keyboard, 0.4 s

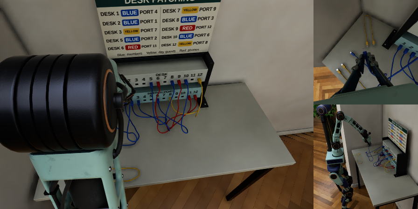R -220 620 450, -44 85 28, 52 -1 85, 13. Base. Camera 820, 1 77 64, 100 -2 0

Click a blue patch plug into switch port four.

> d61 r42 w18 e16 x13
